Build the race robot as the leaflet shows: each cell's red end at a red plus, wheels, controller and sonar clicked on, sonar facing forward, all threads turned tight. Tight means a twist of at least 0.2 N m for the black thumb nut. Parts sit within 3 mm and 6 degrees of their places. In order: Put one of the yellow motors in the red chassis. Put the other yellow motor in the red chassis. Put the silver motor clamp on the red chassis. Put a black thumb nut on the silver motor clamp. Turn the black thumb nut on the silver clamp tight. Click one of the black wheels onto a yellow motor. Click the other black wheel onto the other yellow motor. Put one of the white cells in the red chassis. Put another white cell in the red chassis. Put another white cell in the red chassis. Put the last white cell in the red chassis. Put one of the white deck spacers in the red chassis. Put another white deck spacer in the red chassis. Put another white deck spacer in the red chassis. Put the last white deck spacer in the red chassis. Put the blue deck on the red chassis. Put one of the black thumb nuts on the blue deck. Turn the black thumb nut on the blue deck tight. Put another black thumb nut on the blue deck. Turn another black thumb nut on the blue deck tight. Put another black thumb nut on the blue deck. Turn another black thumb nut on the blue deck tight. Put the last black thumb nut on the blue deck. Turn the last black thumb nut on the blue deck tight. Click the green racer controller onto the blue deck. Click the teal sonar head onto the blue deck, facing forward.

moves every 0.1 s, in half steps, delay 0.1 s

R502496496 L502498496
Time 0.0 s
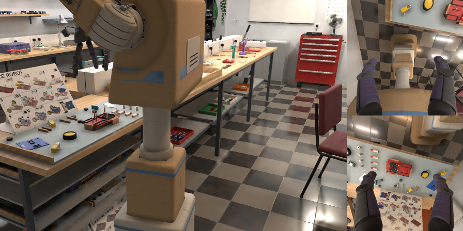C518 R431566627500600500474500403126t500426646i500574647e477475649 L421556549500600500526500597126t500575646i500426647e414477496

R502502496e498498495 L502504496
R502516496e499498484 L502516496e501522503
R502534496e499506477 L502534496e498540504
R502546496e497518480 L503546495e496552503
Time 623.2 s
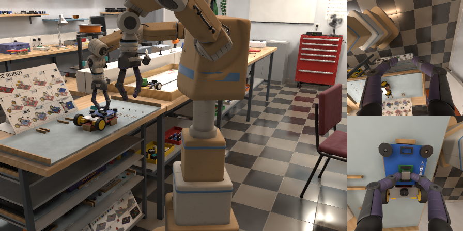C518 R410624646506600497589493455022t500481645i500520646e452533670 L464572519500600500443500418031t500524646i500477647e501490480

R505498503t500496500i500502500
Rt500501500
R505488503t500502500
R505472503
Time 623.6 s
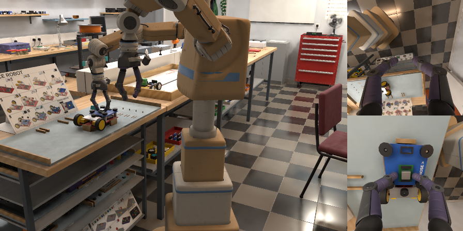C518 R410625646506600497589493455031t500476646i500523646e452533670 L464572519500600500443500418031t500524646i500477647e501490480

R505456503
R505448503
R505460503
R505478503
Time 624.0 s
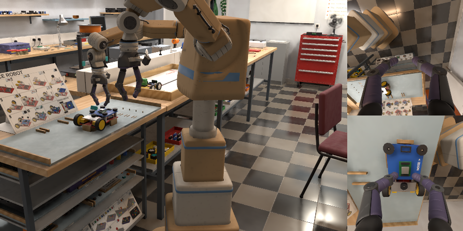C518 R410616646505600497589494455031t500476646i500523646e452528672 L464572519500600500443500418031t500524646i500477647e501490480

hold
hold
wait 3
R506498501
hold
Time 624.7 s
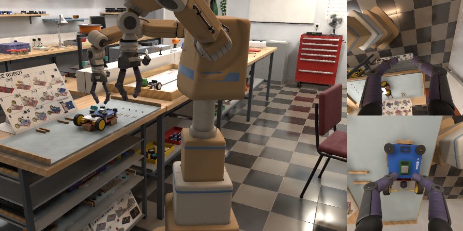C518 R411615646506600497589493455031t500476646i500523646e452527672 L464572519500600500443500418031t500524646i500477647e501490480

hold
hold
B502501503
B510504513
B519507526
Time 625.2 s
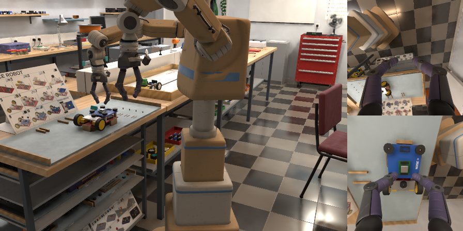C518 R411615646506600497589493455031t500476646i500523646e452527672 L464572518500600500443500418031t500524646i500477647e501490480

B527510537
B531512542
B532512542
B528511537
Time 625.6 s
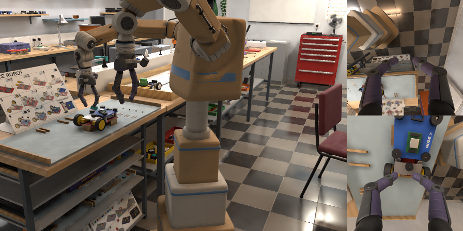C518 R397615630506600498593493463031t500476646i500523646e436527659 L462572508500600500451500413031t500524646i500477647e502490473

B519507525
B509503513
hold
hold
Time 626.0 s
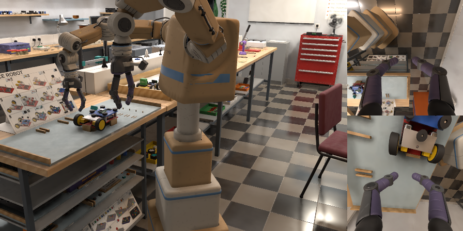C518 R387615615506600498595493471031t500476646i500523646e424526649 L462572498500600501458500409031t500524646i500477647e505490467

hold
hold
hold
hold
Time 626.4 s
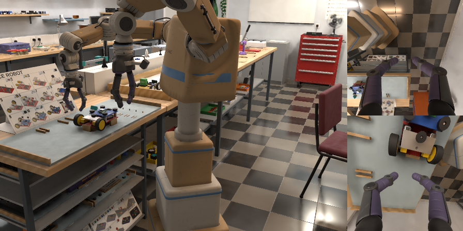C518 R388615615506600498595493471031t500476646i500523646e424527648 L462572499500600500458500409031t500524646i500477647e505490467

hold
R505498507500502500500t500501500
R503500524500512500500t500503499i500496499
R503504547502526501500t500508498i500489497
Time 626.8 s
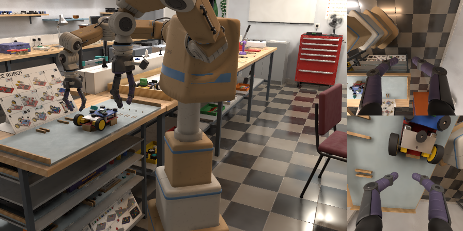C518 R388615615506600498595493470030t500476646i500523646e424527648 L462572499500600500458500409031t500524646i500477647e505490467

R503506573502542501500t500503499i500496499e495500567
R501508593504554502500t500498501i500502501e501498577
R502508605504560502500
R503510607504562502500
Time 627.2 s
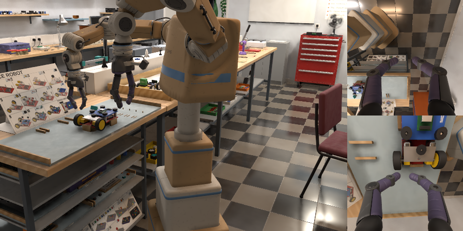C518 R387617628505600498584495446021t500481645i500518645e423527661 L462572499500600500458500409031t500524646i500477647e505490467

R503510607502562501500
R502510605502562501500
R501510606503562499500
R502510605503562499500
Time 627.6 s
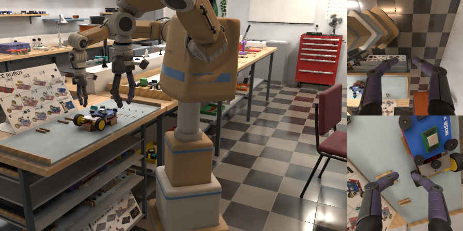C518 R387619650503600498553497415027t500478646i500521646e426529679 L462572499500600500458500409031t500524646i500477647e505490467

R500510604504562502500
R502510605504562502500
R503508603501562503500
R501508602501562503500
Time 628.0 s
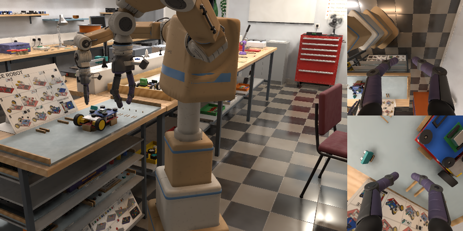C518 R387622671502600499512498401027t500478646i500521646e431532692 L462572499500600500458500409031t500524646i500477647e505490467

R500510599502558501500
R502508591502554501500
R504506574502546501500
R503502551503532504500
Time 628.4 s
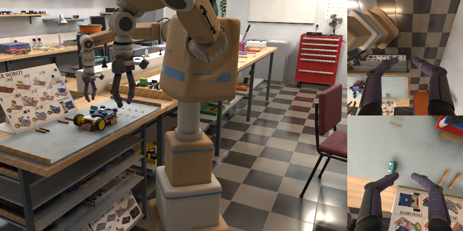C518 R387624692501600498470499405027t500478646i500521646e435534699 L462572499500600500458500409031t500524646i500477647e505490467

R502500526
R503498508502504501500
hold
R502496496500500500500
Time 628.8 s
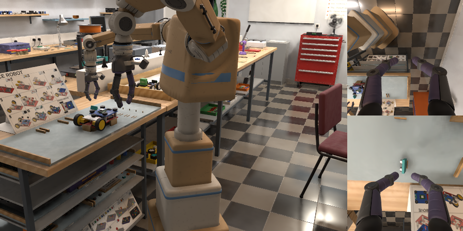C518 R386625699500600499456499410027t500478646i500521646e437535701 L462572499500600500458500409031t500524646i500477647e505489467

hold
hold
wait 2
R504496497
R503494495
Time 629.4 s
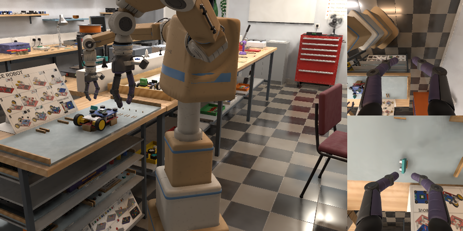C518 R386625699500600499456499410027t500478646i500521646e437535700 L462572499500600500458500409031t500524646i500477647e505489467

hold
R502496496
hold
hold
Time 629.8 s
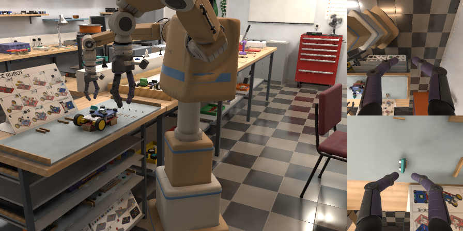C518 R386625698500600499456499410027t500478646i500521646e436535700 L462572499500600500458500409031t500524646i500477647e505489467

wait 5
R510504507487500507500
R516512517476502512500
R521516524467502517500
R519518524467502517500
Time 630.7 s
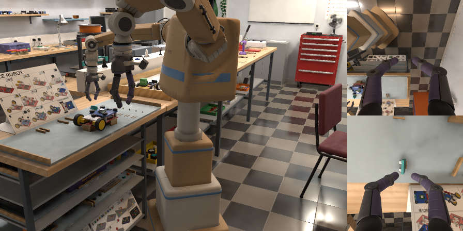C518 R387626700496600491456491411027t500478646i500522646e440536705 L462572499500600500458500409031t500524646i500477647e505490467

R513522514473500513500
R507530504482500509500
R501532494
R498530490496502503500
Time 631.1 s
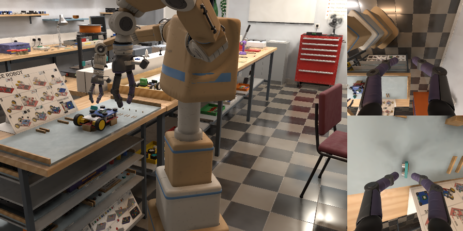C518 R389632702488595473457470415028t500478646i500522646e447540712 L462572499500600500458500409031t500524646i500477647e505490467

R499526488
R502524492
R503514495
hold
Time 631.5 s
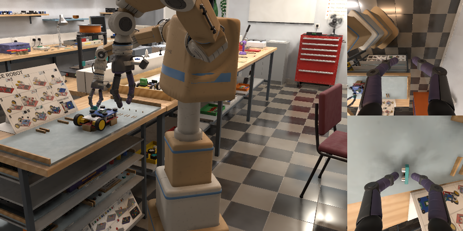C518 R388638701487595471457468416028t500478646i500522646e446544710 L462572499500600500458500409031t500524646i500477647e505490467

hold
R503496499
Rt500505500i500495500
hold
Rt500505500
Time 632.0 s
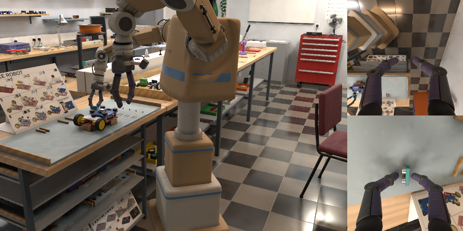C518 R388639701486595472457468416026t500478646i500521646e446544709 L462572499500600500458500409031t500524646i500477647e505489467

Rt500505500i500495500
Rt500505500i500495500
Rt500505500
Rt500505500i500501500
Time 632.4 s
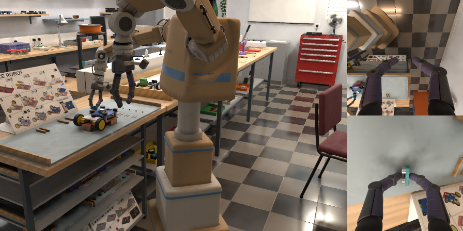C518 R388639700486595472457468416014t500485646i500515647e446544709 L462572499500600500458500409031t500524646i500477647e505489467

Rt500505498i500492497
Rt500514493i500477489
Rt500522487i500464479
R503494499t500524486i500463477
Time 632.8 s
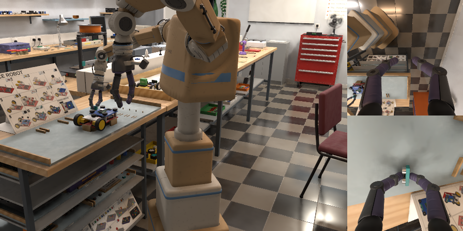C518 R388639701486595472457468416010t500488646i500514646e446544709 L462572499500600500458500409031t500524646i500477647e505489467

R504486500t500524486
R505474503t500523487i500464478
R505462503t500518491i500471485e503474511
R506452501t500512495i500479491
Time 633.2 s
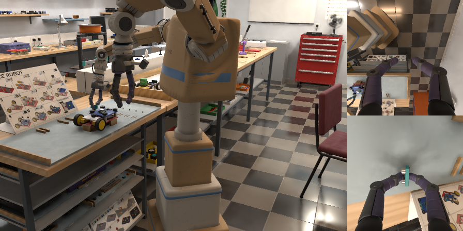C518 R388637701486595472457469416007t500490645i500513646e446543711 L462572499500600500458500409031t500524646i500477647e505489467

R509434491503500499500t500509496i500482493
R514420478
R522414462506498497500t500512494i500480491
R533418445507498495500t500515493i500477489
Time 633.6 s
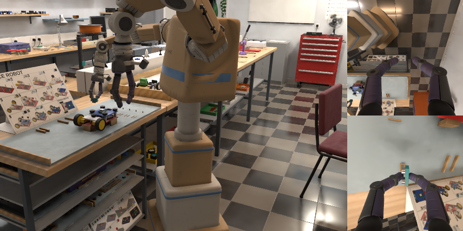C518 R390625700486595473457470415008t500488646i500513646e450536715 L462572499500600500458500409031t500524646i500477647e505490467

R543438425514500491500t500518491i500474486
R550464411519500490500t500520490i500471484
R552486403522500489500t500522488i500468481
R553496401520500488500t500525486i500465478e452482462
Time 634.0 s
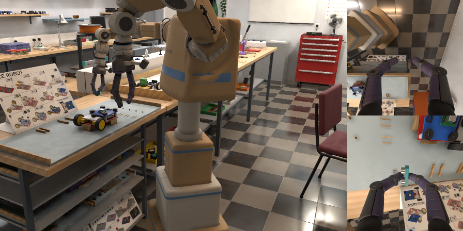C518 R398613686490598482456480413007t500488645i500512646e452531717 L462572499500600500458500409031t500524646i500477647e505490467

R552504403519500490500t500524486e442472447 Le496500503
R550508411516500490500e442470438
R541514429514500491500e446476438
R528514454508500493500e462484456
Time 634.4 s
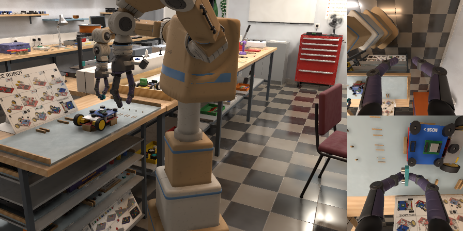C518 R408614668497600496455495411007t500489645i500512646e442527708 L462572499500600500458500409031t500524646i500477647e505490467

R516508477t500521488i500468481e481492476
R508502493t500515493i500476488
Rt500510496i500483493
hold
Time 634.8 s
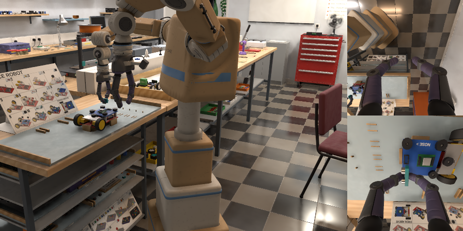C518 R412617662500600500454500411007t500489645i500513646e438525702 L462572499500600500458500409031t500524646i500477647e505489467

hold
hold
hold
R502498501
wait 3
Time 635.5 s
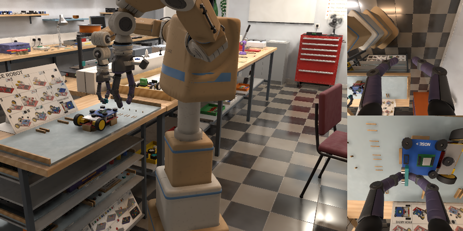C518 R411617662500600500455500411008t500488646i500513646e438525702 L462572499500600500458500409031t500524646i500477647e505489467

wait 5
R512504495
R521512490503502499500
R527518487503504499500
R529518488503504499500
R522516491
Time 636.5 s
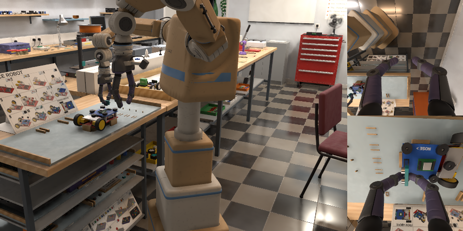C518 R414619660501600501453501412008t500488646i500513646e437526701 L462572499500600500458500409031t500524646i500477647e505489467

R514512494501500498500
R508508497
R504506500
R502506501
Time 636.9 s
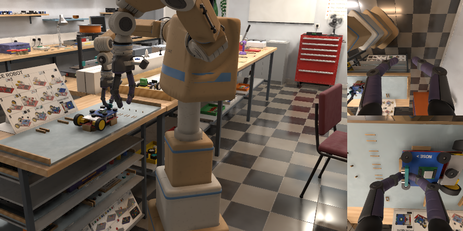C518 R417623659502600502453502412008t500488646i500513646e436528700 L462572499500600500458500409031t500524646i500477647e505489467

R503506499
R503504499
hold
Rt500515493i500480491
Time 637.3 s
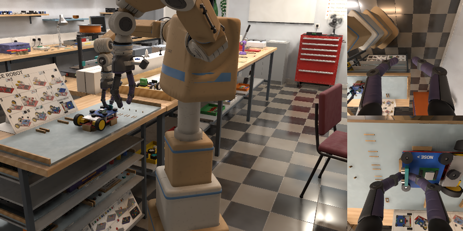C518 R417624659502600502453502412008t500488646i500513646e436529700 L462572499500600500458500409031t500524646i500477647e505489467

Rt500517491i500476488
Rt500521489i500471484
R501504498t500523487i500468481
R501508498t500525486i500465479
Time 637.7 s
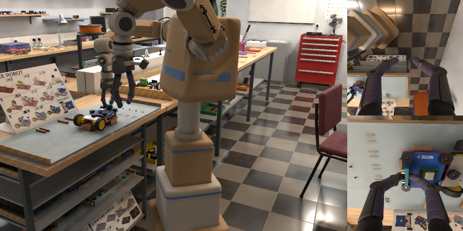C518 R417624659502600502453502412007t500489645i500512646e436529700 L462572499500600500458500409031t500524646i500477647e505489467

R500510496t500524486i500465478
R499514493
R497516492i500466479
R499514493
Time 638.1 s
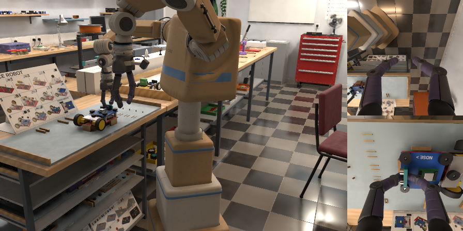C518 R417625658501600502453502412002t500490644i500508643e435529699 L462572499500600500458500409031t500524646i500477647e505489467

Rt500523487i500471483
R500510496
hold
hold
R502502501
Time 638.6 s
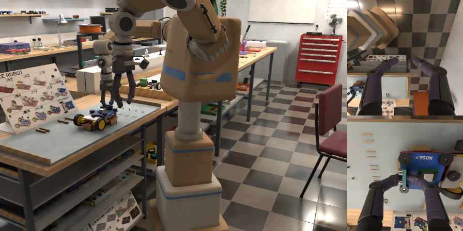C518 R417626658502600502453503412002t500489644i500507642e435530698 L462572499500600500458500409031t500524646i500477647e504489467

R504494505
R506488505
R505482507
hold
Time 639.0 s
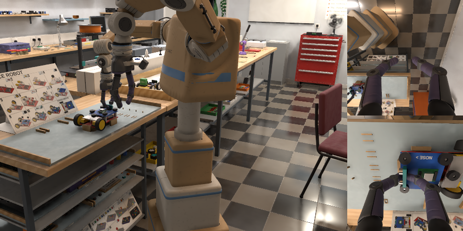C518 R417625658502600502453502412002t500489644i500508643e436529699 L462572499500600500458500409031t500524646i500477647e505489467

R504490505t500523488i500469482
hold
hold
Ri500468480
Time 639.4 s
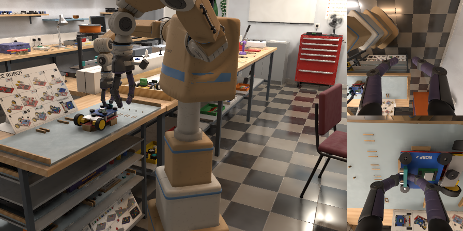C518 R417624658501600501453502412002t500490645i500509644e436529700 L462572499500600500458500409031t500524646i500477647e505489467

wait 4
R504498505
R504502505
R504502505
hold
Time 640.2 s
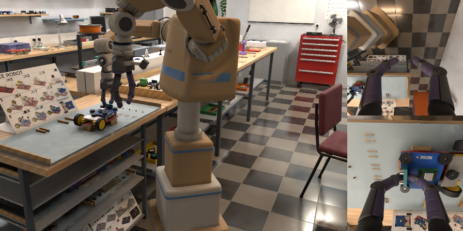C518 R417624658501600501453502412002t500490645i500509644e436529700 L462572499500600500458500409031t500524646i500477647e505489467

hold
Rt500517491i500474485
Rt500506497i500491496
Rt500499500i500501500
Rt500497500i500503500
Rt500495500i500504500
R504496502t500490500i500509501
Rt500487501i500510502
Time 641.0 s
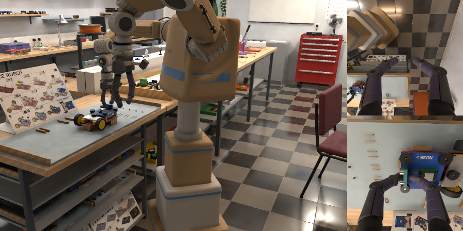C518 R417625658501600501453502412008t500488645i500513644e436529700 L462572499500600500458500409031t500524646i500477647e505489467

Rt500486501i500507502
Rt500491501
Rt500500501
Rt500504500
